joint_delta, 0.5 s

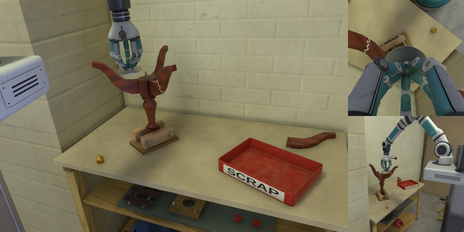R joints 13 36 99 0 45 -67, 601 -129 368, 1 0 -100, 59 80 0, 17, tips 0 -16 144, 17 -6 146, 11 14 145, -10 12 145, -16 -6 146. Torso joints 889. Base. Camera -367 -483 626, 89 19 -42, 17 -98 -8

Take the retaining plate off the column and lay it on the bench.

R475475669503361587486t500512493i479508486m487483486r513482486l521508486
